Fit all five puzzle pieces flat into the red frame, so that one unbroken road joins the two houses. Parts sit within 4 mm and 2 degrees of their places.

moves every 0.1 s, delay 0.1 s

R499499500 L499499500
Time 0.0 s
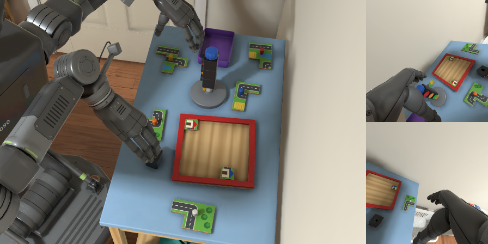C554 R474709397500600500587500451096t515488623i521606624m504606625r487607622l472604602e417667337 L498716481500600500413500549096t515512623i521394624m504394625r487393622l472396602e453714550

B497504500
B489514500
L498499501 B480526500
B472536500
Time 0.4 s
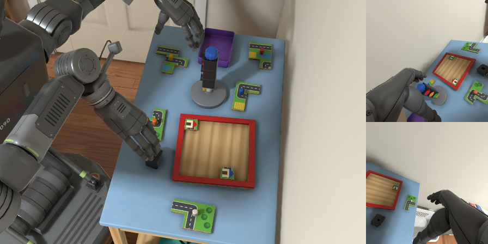C554 R474710400499600500587501451096t515488623i521606624m504606625r487607622l472604602e417666340 L498716484500600501413499549096t515512623i521394624m504394625r487393622l472396602e453715553

B468542500
B468542500
R500500498 B473535500
B481523500
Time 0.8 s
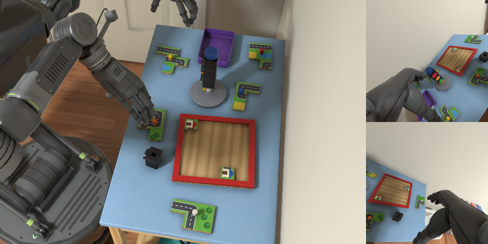C554 R470709424500600499587500451096t515488623i521606624m504606625r487607622l472604602e414666361 L494716508500600499413500549096t515512623i521394624m504394625r487393622l472396602e449715574

B492510500
hold
hold
hold
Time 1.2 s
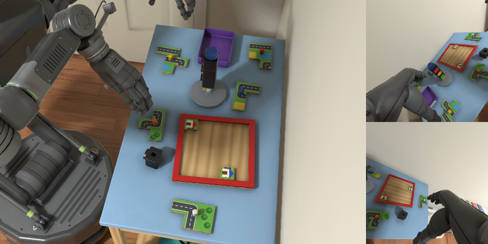C554 R469709427500600500587500451096t515488623i521606624m504606625r487607622l472604602e412667368 L493715512500600500413500549096t515512623i521394624m504394625r487393622l472396602e449713582

hold
hold
hold
hold
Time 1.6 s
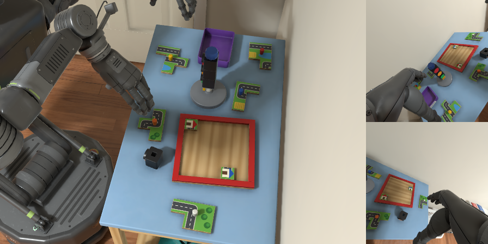C554 R469709428500600499587500451096t515488623i521606624m504606625r487607622l472604602e412666369 L493716513500600500413500549096t515512623i521394624m504394625r487393622l472396602e448715582

hold
hold
hold
hold
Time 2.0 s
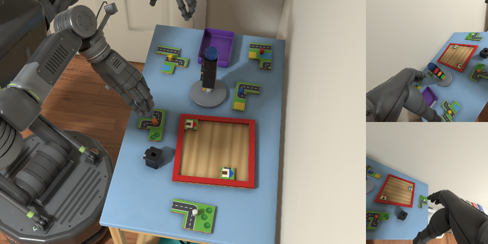C554 R469709428500600500587500451096t515488623i521606624m504606625r487607622l472604602e412667369 L493716512500600500413500549096t515512623i521394624m504394625r487393622l472396602e448714582

Li501500500r500507501l500501500
Li502500500m501500500r500533498l502518507
Lm502500500r502562474l505549500
Li502500500r502556453l507563475
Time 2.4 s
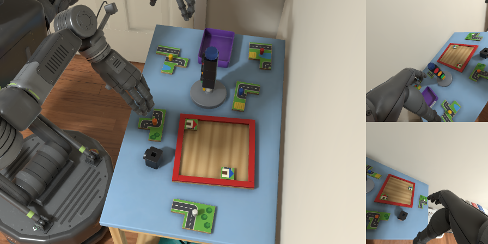C554 R469709428500600500587500451096t515488623i521606624m504606625r487607622l472604602e412667369 L493716512500600500413500549096t515512623i523395624m505394625r487429618l474416609e448714582

Lr503532451l505545452
Ll503518460
Lr500501490l500500480
Ll501500497
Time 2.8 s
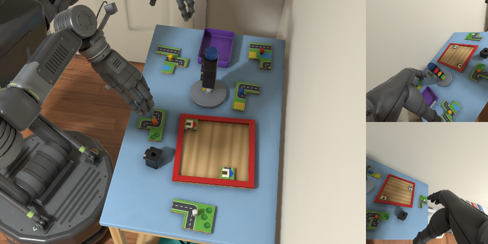C554 R469709428500600500587500451096t515488623i521606624m504606625r487607622l472604602e412667369 L493716512500600500413500549096t515512623i524395624m506394625r490460570l478462564e448714582

R496499496 L499500500500501500500t500495501i500508501m500505500r500499496l501499497
R491500490 L499503500500502500500t500490501i500514501m500511500
R484502481 L498508501500504500500t500489501i500514501m500512500
R475504470 L498514503500508500500t500487500i500511500m500512500l500500499
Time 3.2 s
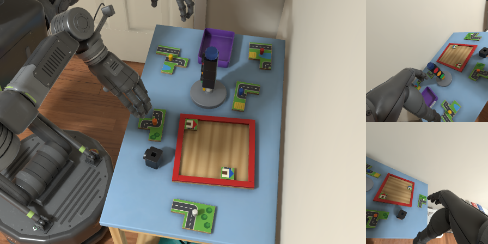C554 R467709425500600499587500451096t515488623i521606624m504606625r487607622l472604602e411667367 L494717513500600500414500551087t515505624i524406626m506401625r490460567l479461560e448715582

R468505462 L498520505500511500500t500488500i500511500m500512500
R465505459 L498526507500513499500t500487500i500511500m500512500
R466505460 L498529507500515499500t500487500i500511500m500512500
R468505462 L498530508500515500500t500488500i500512500m500512500
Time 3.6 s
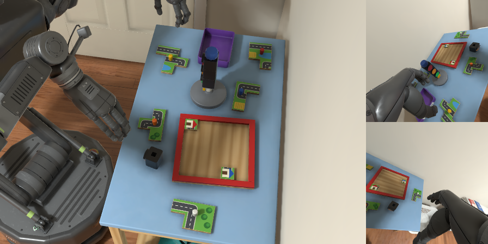C554 R453712408500600500587500451096t515488623i521606624m504606625r487607622l472604602e394672349 L493728515500600500426500567054t515488624i524421626m506418625r490460566l479461560e442731580

R472505467500500500500 L498530508500515500500t500490500i500507500m500512500
R477504473 L498529508500515500500t500491500i500506500m500505500
R483503480 L499530508501516500500t500498500i500503500m500505500
R489501487 L499530507501516500500t500497500
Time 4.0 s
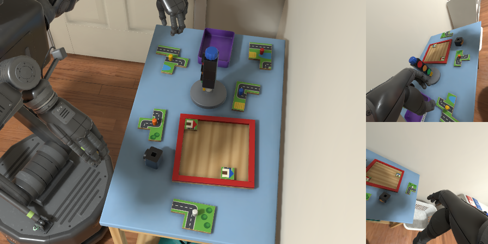C554 R443714396500600500587500451096t515488623i521606624m504606625r487607622l472604602e380677340 L493742519500600500442500582034t515478624i524429626m506428625r490460566l479461560e435742578

R494500492 L499530507500515500500i500503499m500503499
L499530508500515500500t501488497i499507498m500506498r500500498l500500498
L499530508500515499500t500499500i500501500m500501500r501500500l501500500
L499529507500514499500i500498501
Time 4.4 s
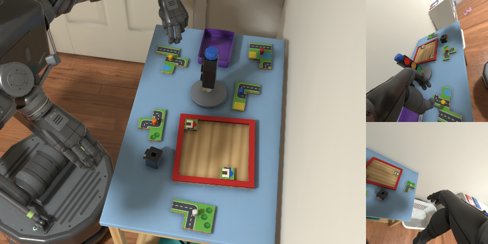C554 R441714394500600500587500451096t515488623i521606624m504606625r487607622l472604602e378678339 L493755522500600500462500593022t516471623i523435624m506433624r490460565l479461559e429748576

L499526505500512500500r500500501l500500501
L499524504501511500500i500498500
L499521504501509500500
L499518503500506500500
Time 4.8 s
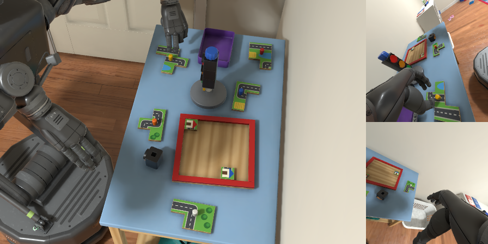C554 R441714394500600500587500451096t515488623i521606624m504606625r487607622l472604602e378678339 L492765524500600500476500597030t515476624i524431625m506431625r490460566l479461560e427750576

L499515502500504500500
L499511501
L499508500
L499504499
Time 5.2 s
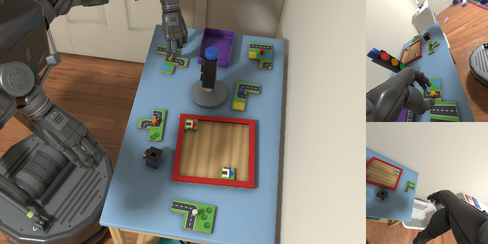C554 R441714394500600500587500451096t515488623i521606624m504606625r487607622l472604602e378677339 L492772525500600500481500598030t515476624i524431625m506431625r490460566l478461560e425752575

L499502499
hold
hold
hold
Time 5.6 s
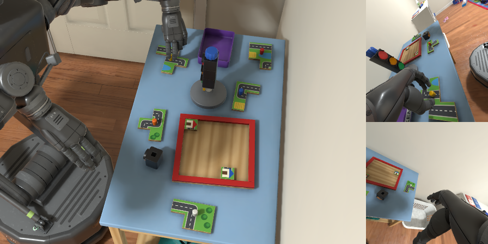C554 R441714394500600500587500451096t515488623i521606624m504606625r487607622l472604602e378677339 L492773525500600500481500598030t515476624i524431625m506431625r490460566l478461560e425752575

hold
hold
R498499499 L499497499
R498499498
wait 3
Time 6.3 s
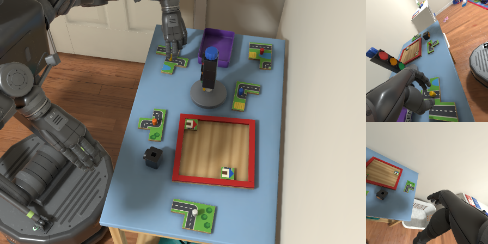C554 R441714394500600500587500451096t515488623i521606624m504606625r487607622l472604602e377678339 L492772525500600500481500598030t515476624i524431625m506431625r490460566l478461560e425752575

L500503499t500499500
L500507499t500496500i500501500m500501500r500500499l501500499
L500510499t500497500i500502500m500502500r500500501l501500500
L500511500t500495500i500504500m500505500r500500501
L500508500t500495500i500504500
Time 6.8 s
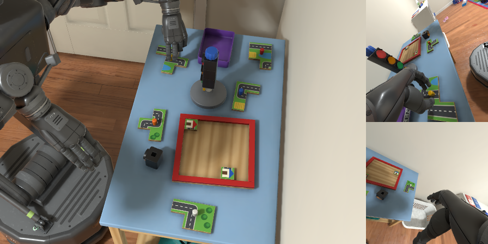C554 R441714394500600500587500451096t515488623i521606624m504606625r487607622l472604602e377678339 L492775525500600500481500598027t515473624i524432625m506432625r490460566l479461559e424753574

L500505499i500505500m500505500
L499502499t500496500i500505500m500505500
Lt500496500i500505500m501505500r500500499
Lt500496500i500505500m501505500
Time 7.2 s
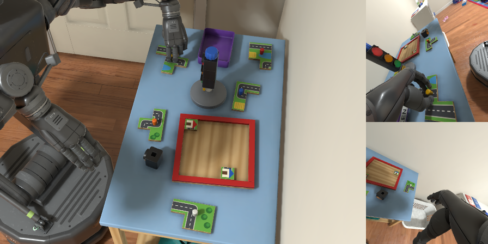C554 R441714394500600500587500451096t515488623i521606624m504606625r487607622l472604602e377678339 L493778525500600500481500598016t515468624i524437625m506438625r490460567l479461560e423753574

Lt500496500i500505500m500505500
Lt499500500i500505500m500501500
Li500505500
Lt500495499i500501500m500502499
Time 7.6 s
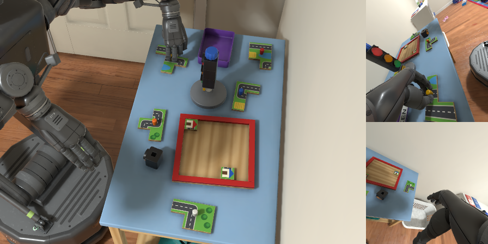C554 R441714394500600500587500451096t515488623i521606624m504606625r487607622l472604602e377678339 L492778525500600500481500598009t515467625i524443626m506442626r490460566l479461560e423754574

Lm500503499r500500498l500500498
L500497500m500504499
L500489499i499501499r500500497l500500498
L499480497500499499500i499502499r500499498l500499498
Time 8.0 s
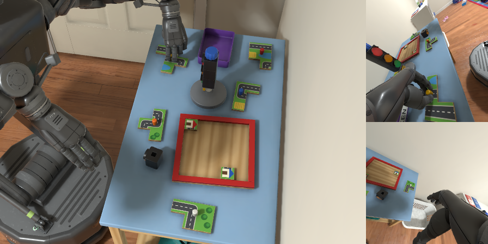C554 R441714394500600500587500451096t515488623i521606624m504606625r487607622l472604602e377678339 L492778525500600500481500598008t515465625i524443626m507442626r490460565l479461558e423753574

L497471485500493499500
L495468471500485500500
L494476458500478500500
L494488449499473500500
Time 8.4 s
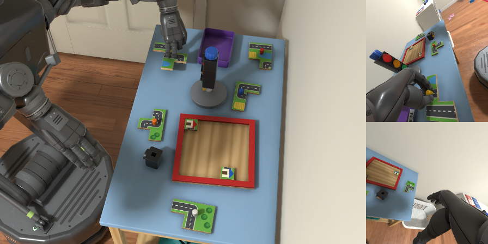C554 R441714394500600500587500451096t515488623i521606624m504606625r487607622l472604602e377678339 L491766517500600500467500594008t515466625i523443626m507442626r490459563l479460556e427752574

L494496446499471500500
L495499445500471500500
L499499446500471500500e540503480
L504499448499470500500e547512464
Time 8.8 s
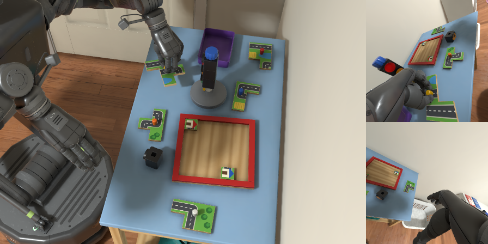C554 R441714394500600500587500451096t515488623i521606624m504606625r487607622l472604602e377677339 L489765494500600501432499573008t515466625i523443626m507442626r490459563l479460556e439752569

L510498451499470499500e547520448
L516499452499470499500e544523434
L522498454499471500500e537519428
L526498455499471500500
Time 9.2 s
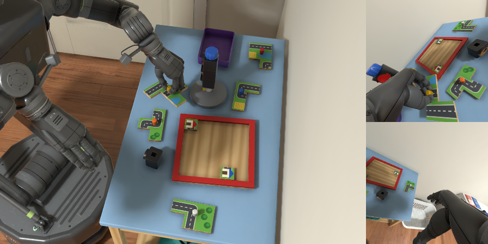C554 R441714394500600500587500451096t515488623i521606624m504606625r487607622l472604602e377678339 L493765476500600500409500542008t515466625i523443626m507442626r490459563l479460556e453759550

L531497457500471499500
L534499460500472499500e526493439
L534501461500473500500e534472458
L533503465500474500500e537460469
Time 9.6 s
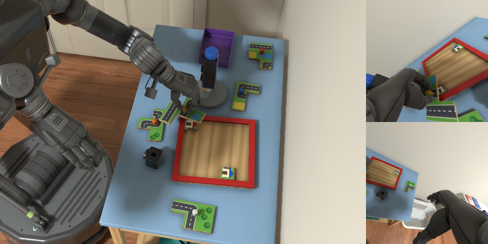C554 R441715393500600500587500451096t515488623i521606624m504606625r487607622l472604602e377678339 L506765457500600500400500501008t515466625i523443626m507443626r490459563l479460556e465761521

L527508475499479499500e523473475
L518515483499486499500e506493479
L509516491499493500500e499502489
L502511498
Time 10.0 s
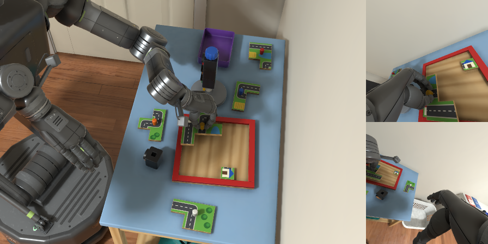C554 R441715393500600500587500451096t515488623i521606624m504606625r487607622l472604602e377678339 L518769445501600500405501470008t515466625i523443626m507443626r490459563l479460556e475750509

L499506501
hold
hold
hold
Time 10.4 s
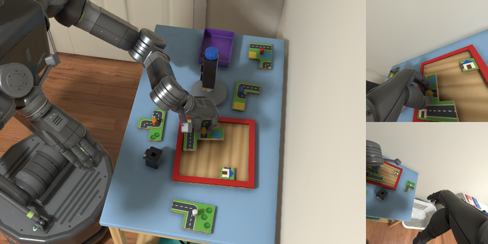C554 R441714393500600500587500451096t515488623i521606624m504606625r487607622l472604602e377678339 L518772444501600499405500468008t515466625i523443626m507443626r490459563l479460556e475751508

hold
R499499501 L499499502
hold
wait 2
L501499499502501502500
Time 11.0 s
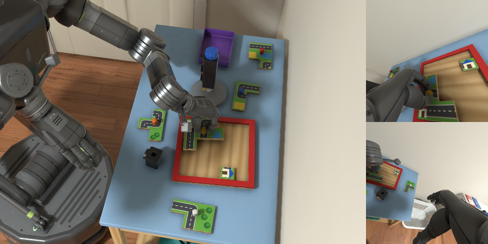C554 R441714394500600500587500451096t515488623i521606624m504606625r487607622l472604602e377678339 L518772445500600499405500468008t515466625i523443626m507443626r490459563l479460556e474751509

L502499498504503504500
L501500498504503504500
L500502499
L499504499501501501500
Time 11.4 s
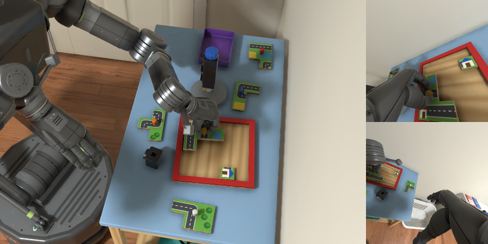C554 R441714393500600500587500451096t515488623i521606624m504606625r487607622l472604602e377678339 L519773444496600504404497471008t515466625i523443626m507443626r490459563l479460556e475750507

L499505500
L499505501
L500505501
L499504502
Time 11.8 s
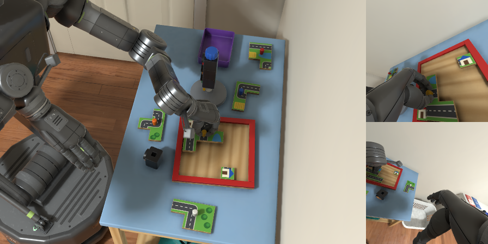C554 R441714394500600500587500451096t515488623i521606624m504606625r487607622l472604602e377677339 L519775444495600505404497472008t515466625i523443626m507443626r490459563l479460556e475751507

L497502503
hold
hold
hold
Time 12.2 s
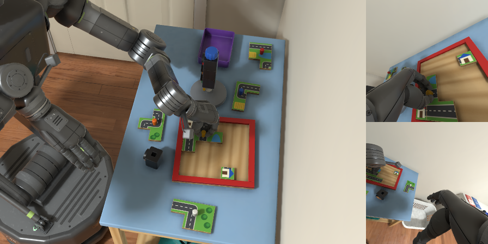C554 R441714394500600500587500451096t515488623i521606624m504606625r487607622l472604602e377677339 L518776445495600505404497472008t515466625i523443626m507443626r490459563l479460556e474751508

L499500501t501496499i500501500m500502499
Lt500499500i500501500m500501500
Lt500501500i500499500m500499500
Lt500502500i500499500m500499500
Lt500502500i500498500m500498500
Lt500503500i500497500m500497500
Lt500502500
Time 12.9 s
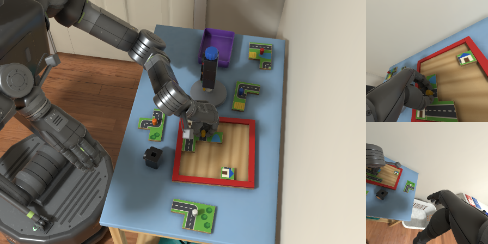C554 R441714394500600500587500451096t515488623i521606624m504606625r487607622l472604602e377678339 L518777445495600505404497472012t515468625i524441626m507441626r490459563l479460556e474752508

Lm500498500r500500501l500500501
L500497500i500499500m500498500r500500502
L500491500t500505499i500494499m500493499l500500502
L497484501499501500500t500507499i500492499m500492499r500500502
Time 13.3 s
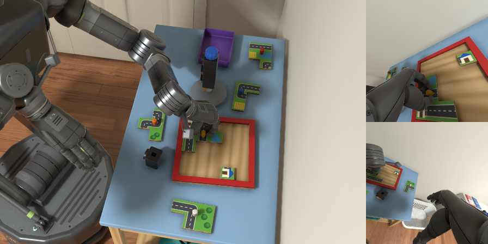C554 R441714394500600500587500451096t515488623i521606624m504606625r487607622l472604602e377678339 L518776445495600505404497472016t515469625i524439626m507438626r490459564l478460557e474752508

L487478504499505500500i500493500e505493508
L476477508499511500500t500503500l500501501e509487522
L464484513498516499500e505491533
L456492516498520499500r500501501e497500537
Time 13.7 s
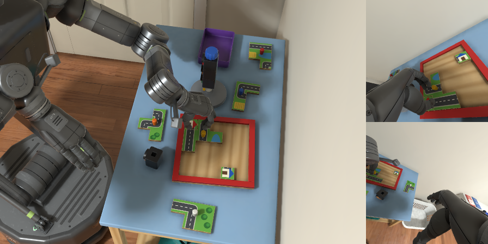C554 R441714393500600500587500451096t515488623i521606624m504606625r487607622l472604602e377677339 L512768447496600504402497482030t515476624i524431625m507430625r490459565l478460559e477748512

L451498516498522500500l501500501
L452499515498522500500
L455501515498521499500
L460504513498519499500
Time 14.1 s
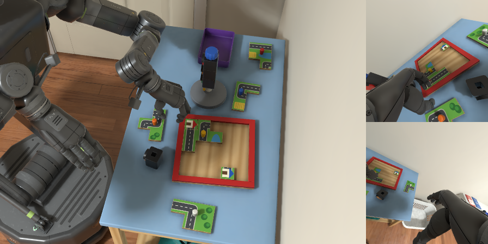C554 R441714394500600500587500451096t515488623i521606624m504606625r487607622l472604602e377678339 L492767453499600501401499514031t515476624i524431625m507430625r490460566l479461560e474749527

L469508510499514500500
L478512507500510500500
L489511503500505500500
L496509502
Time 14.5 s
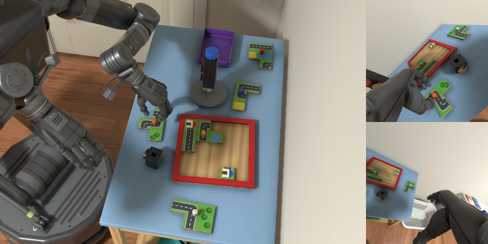C554 R441714394500600500587500451096t515488623i521606624m504606625r487607622l472604602e377678339 L480771457500600500406500533031t515476624i524431625m507430625r490460566l479461560e469751538

hold
hold
hold
hold
L500503499t500497500i500503500m499502500
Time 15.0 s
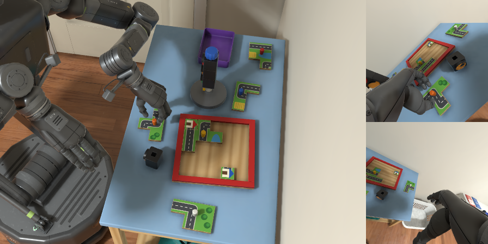C554 R441714394500600500587500451096t515488623i521606624m504606625r487607622l472604602e377678339 L480773457500600500405500533031t515476624i524431625m507430625r490460566l479461560e468752539

L500507499i500502500m499501500r500500499l500500499e499499503
L499509500t500496500r500499498l500500498
L499509500t500496500i500504500m500504500r500499500l500501500
L499508500t500496500i500505500r500500501l500500501
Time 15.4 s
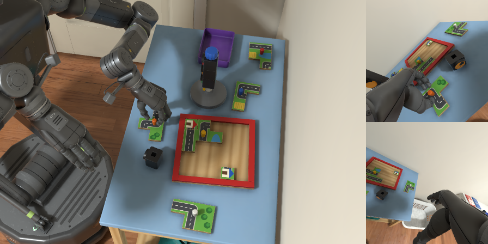C554 R441714394500600500587500451096t515488623i521606624m504606625r487607622l472604602e377677339 L480776457500600500406500533025t515472624i524433625m506432625r490460565l479461558e468751540

L500505500t500496500i500506500m500504500
Lt500496500i500506500m500504500
Lt500496500i500506500m500504500
Lt499496500i500506500m500504500
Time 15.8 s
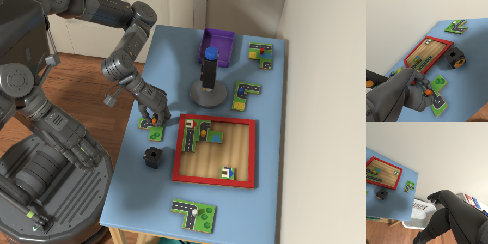C554 R441714394500600500587500451096t515488623i521606624m504606625r487607622l472604602e377677339 L480778457500600500405500533014t516468624i524440626m506437625r490460566l479461560e467752541

Lt499496500i500506500m500505500
Lt500495500i500506500m500504500
Lt500499499i500502499m501500500
Lt501496498m500500499r500500498l500500499
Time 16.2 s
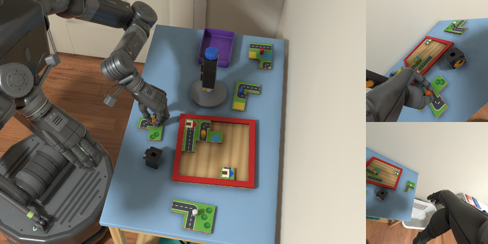C554 R441714394500600500587500451096t515488623i521606624m504606625r487607622l472604602e377677339 L480778457500600500405500533007t515465625i524446626m506441626r490460566l479461560e467752541

Lm500501499l500500498
L499498501t501495499i499502500m500503499r500500497l500500497
L499491501i499503499
L500482499
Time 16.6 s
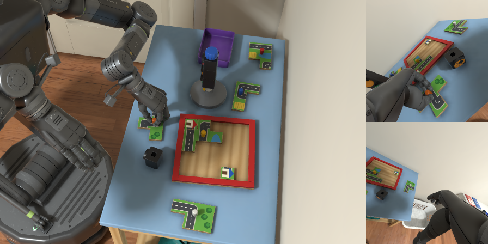C554 R441714394500600500587500451096t515488623i521606624m504606625r487607622l472604602e377678339 L480778457500600500405500533007t515464624i524445626m506440625r490460564l479461557e467752541

L508473495t500496499i499503499r499499499
L518469490
L530476483
L539486478
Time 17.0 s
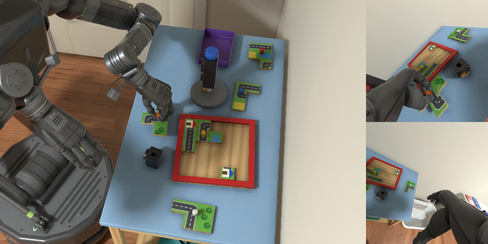C554 R441714394500600500587500451096t515488623i521606624m504606625r487607622l472604602e377677339 L485767454500600500405500533007t515465624i524446626m507440625r490459563l478461557e471750536

L543493475e513491478
L544497475e512491478
L544499476e510492477
L545499475499499499500e509493475
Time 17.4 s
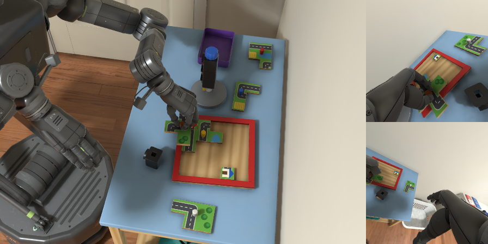C554 R441714394500600500587500451096t515488623i521606624m504606625r487607622l472604602e377677339 L506765442499600500405499533007t515465624i524446626m507440625r490459563l478461557e477745524

L545498475e509492473
L544499476e508491472
L544499475e508489470
L544500476e507487468
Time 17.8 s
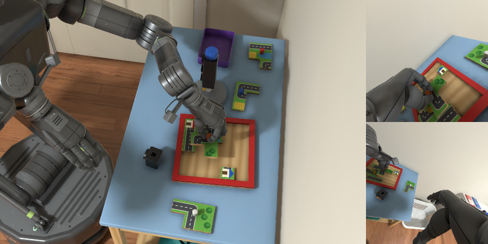C554 R441714394500600500587500451096t515488623i521606624m504606625r487607622l472604602e377677339 L526765431499600500405499532007t515465624i524446626m507440625r490459563l478461557e481741511

L541503478
L537505480500499499500
L526511485
L517515491
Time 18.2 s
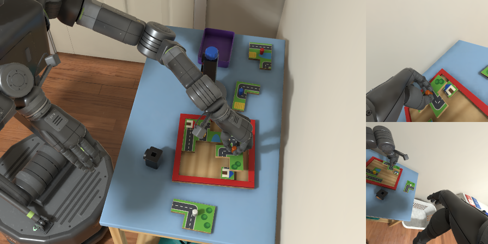C554 R441714393500600500587500451096t515488623i521606624m504606625r487607622l472604602e377677339 L541767422499600500405499531007t515465624i524446626m507440625r490459563l478461557e482736499

L508514496
L502509499
L499504500
L499501501
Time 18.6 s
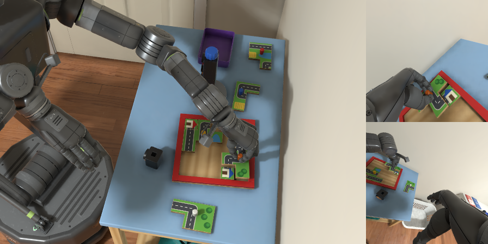C554 R441714394500600500587500451096t515488623i521606624m504606625r487607622l472604602e377677339 L543772421499600500405499531007t515465624i524446626m507440625r490459563l478461557e482737497

hold
hold
L499499501500502498500
L499499502500504497500
L499500502500504498500
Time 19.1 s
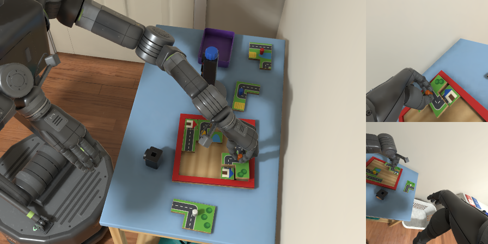C554 R441714393500600500587500451096t515488623i521606624m504606625r487607622l472604602e377677339 L543772421501600500406501533007t515465624i524446626m507440625r490459563l478461557e481738499

L499501501
L499504500
L499506500
L500506501
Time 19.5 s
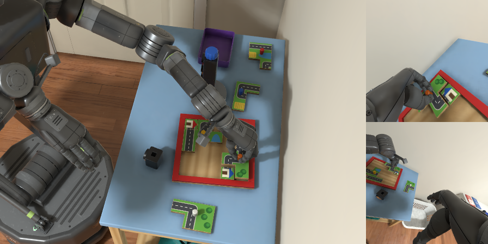C554 R441714394500600500587500451096t515488623i521606624m504606625r487607622l472604602e377677339 L543774421502600500407502535007t515465624i524446626m507440625r490459563l478461557e481739499

L500504501
L500503500
L500502499
L500501499500501500500
